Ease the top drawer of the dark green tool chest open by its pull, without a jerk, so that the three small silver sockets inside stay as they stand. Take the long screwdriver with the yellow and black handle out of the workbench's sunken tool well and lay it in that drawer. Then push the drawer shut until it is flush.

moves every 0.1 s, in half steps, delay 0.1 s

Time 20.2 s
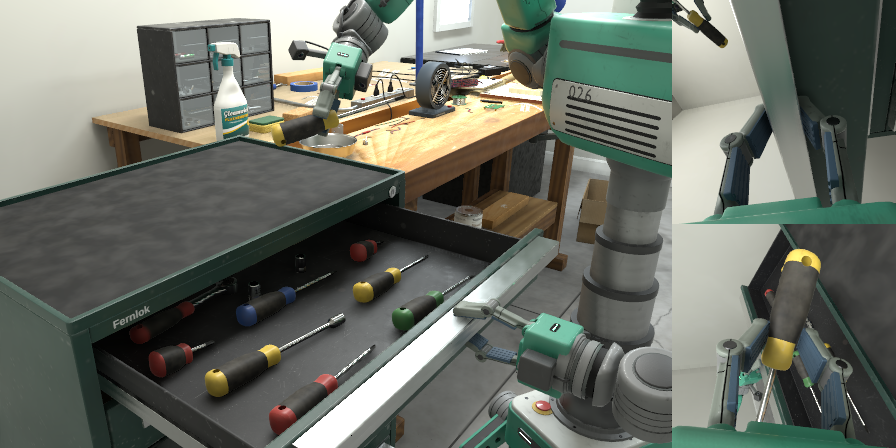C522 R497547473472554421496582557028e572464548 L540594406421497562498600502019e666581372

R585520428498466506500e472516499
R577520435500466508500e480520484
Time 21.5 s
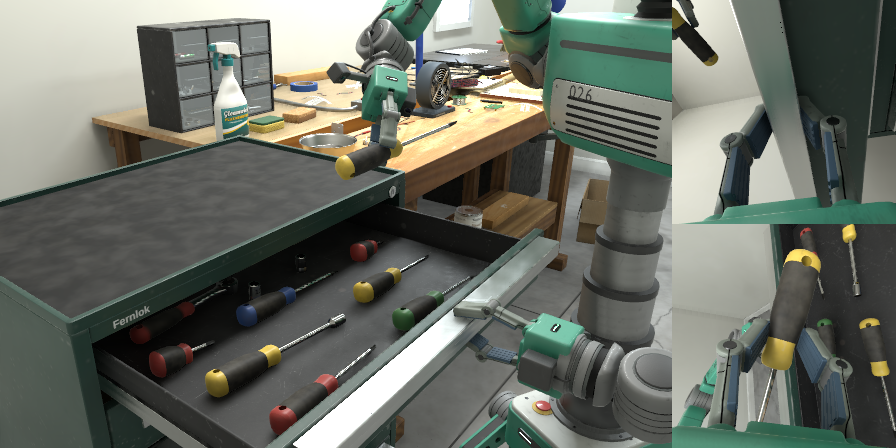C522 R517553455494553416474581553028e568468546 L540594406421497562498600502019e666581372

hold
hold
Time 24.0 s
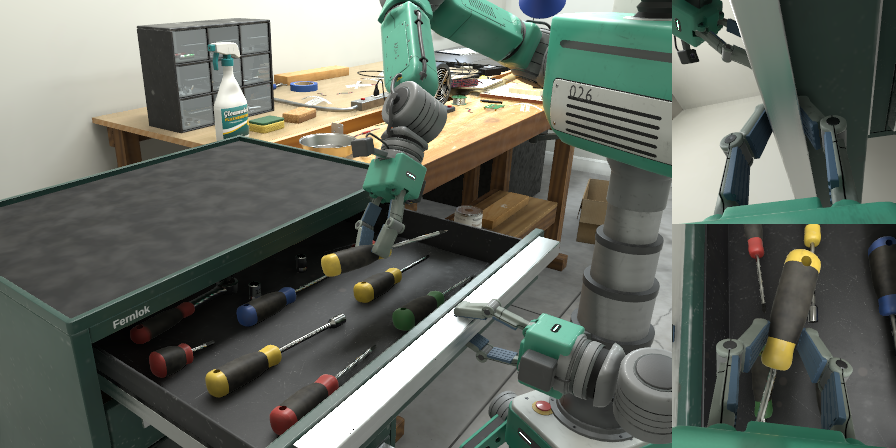C522 R513584436469575441441534573028e538503543 L540594406421497562498600502019e667581372

R497530470512470522500e503548464
R497534472510472520500
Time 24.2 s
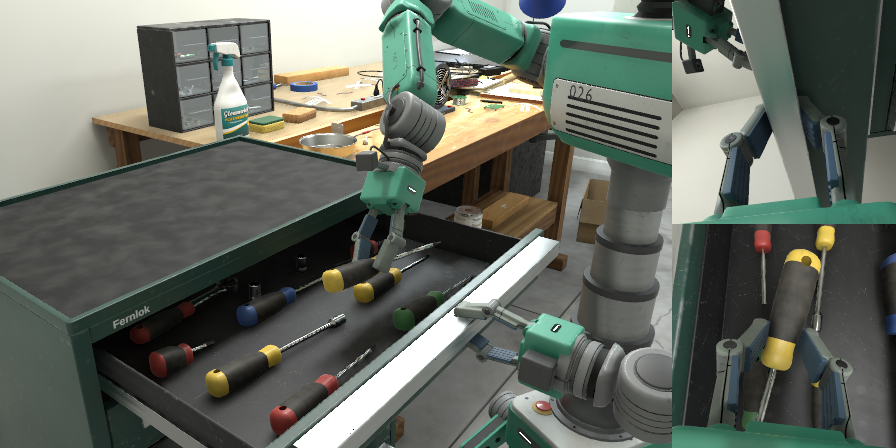C522 R512588432470575441431525568028e539507539 L540594406421497562498600502019e667581372

R498542474508476518500
R494548480506482514500
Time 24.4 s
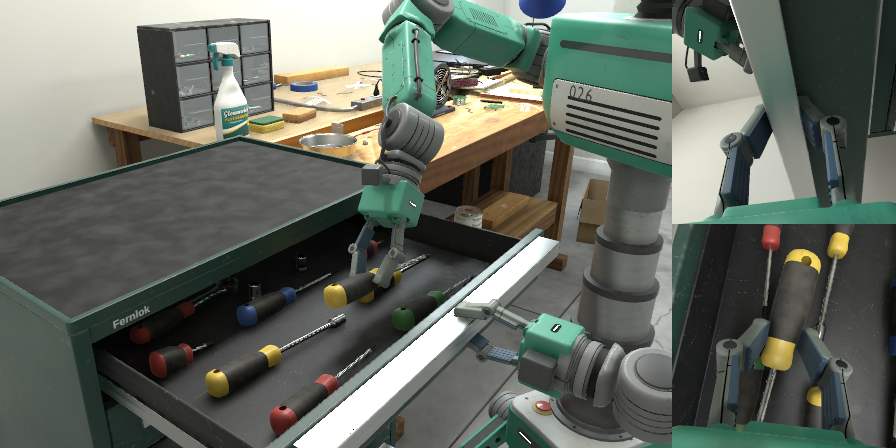C522 R512592429471576442423517561028e539512536 L540594406421497562498600502019e667581372

R496552488
R498548496
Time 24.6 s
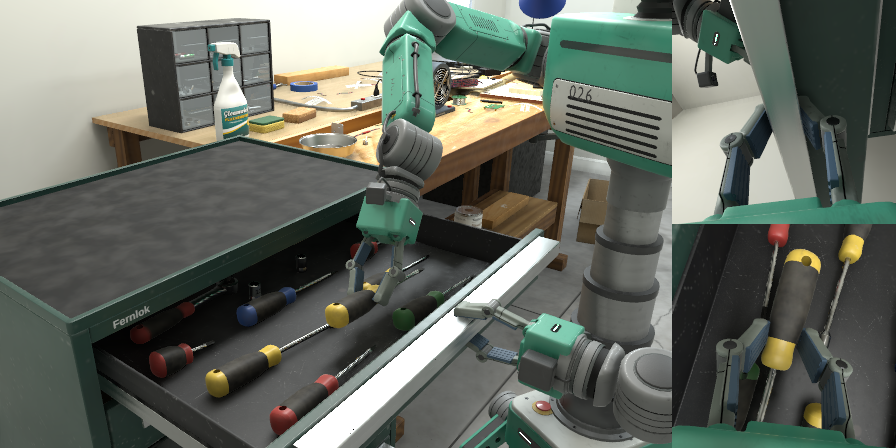C522 R511596427471576442419513557028e539517533 L540594406421497562498600502019e667581372

R500540500
R502522502
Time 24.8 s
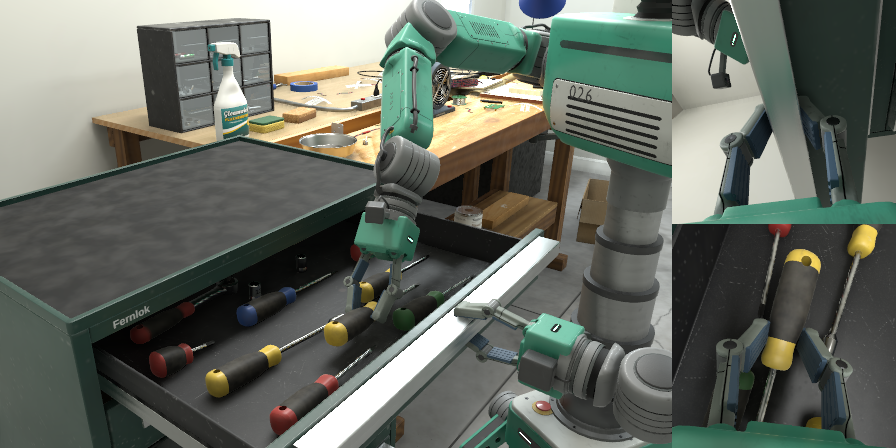C522 R510603425471576442417511555028e540520531 L540594406421497562498600502019e667581372

R504510504
Re496516500
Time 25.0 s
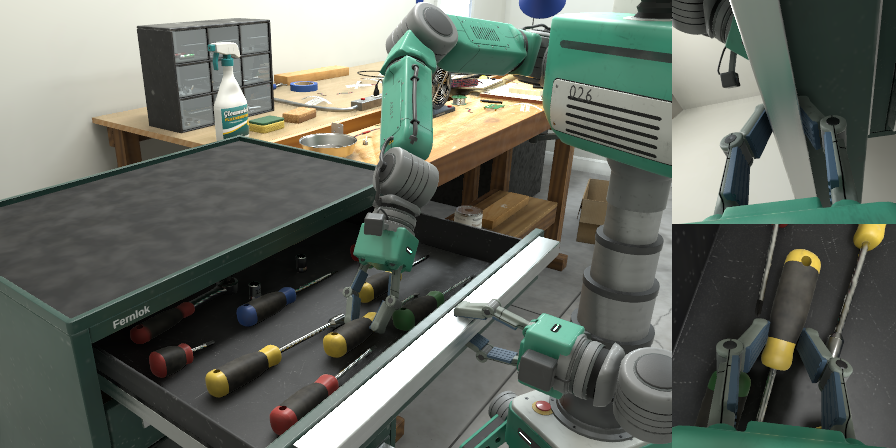C522 R510606425471576441417511555028e540522530 L540594406421497562498600502019e667581372

hold
hold
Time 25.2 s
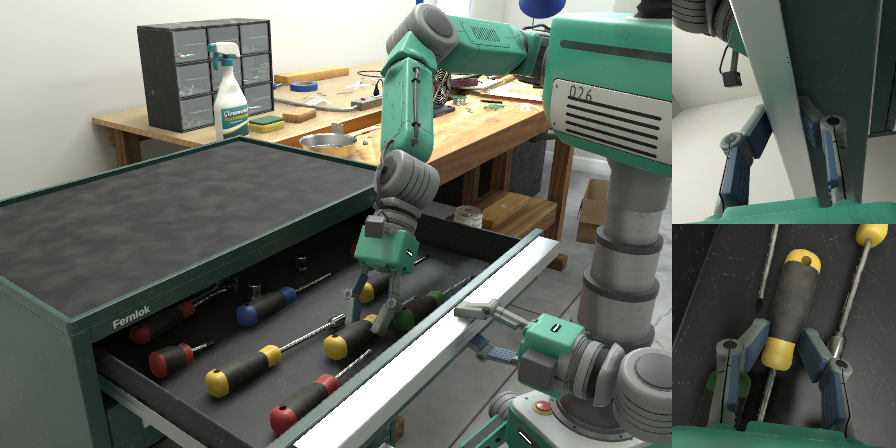C522 R511606425471576441417511555028e540523530 L540594406421497562498600502019e667581372

R502496504
R502496504500500500511
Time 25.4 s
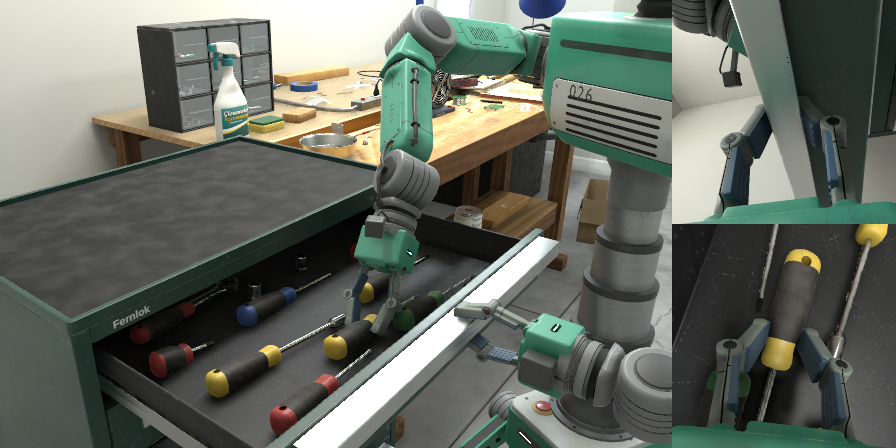C522 R510606425471576442417511555028e540523530 L540594406421497562498600502019e667581372

hold
hold
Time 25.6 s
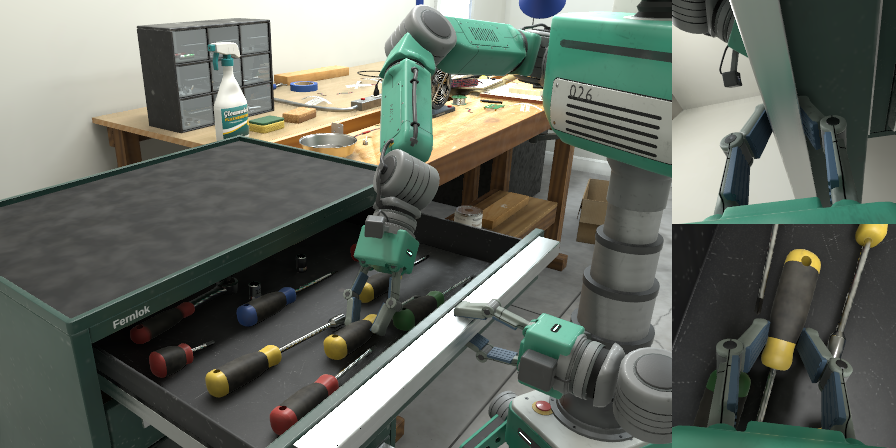C522 R510606425471576442417511555028e540523530 L540594406421497562498600502019e666581372

hold
hold
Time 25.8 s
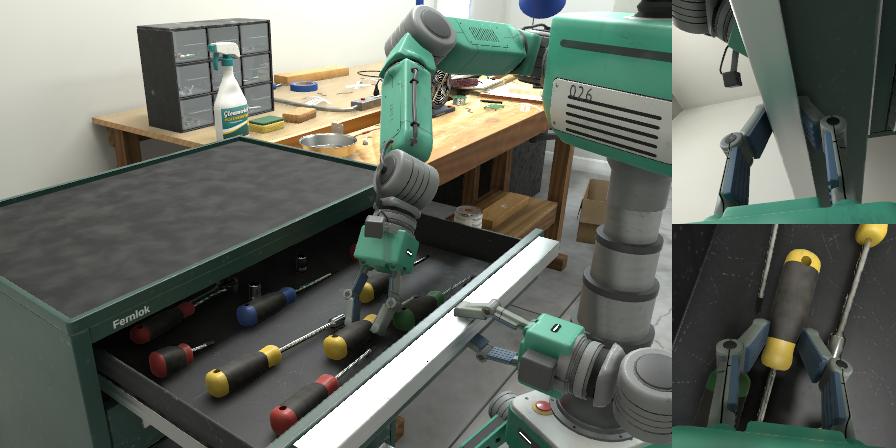C522 R510606425471576442417511555029e540523530 L540594406421497562498600502019e667581372

hold
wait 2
R504484506
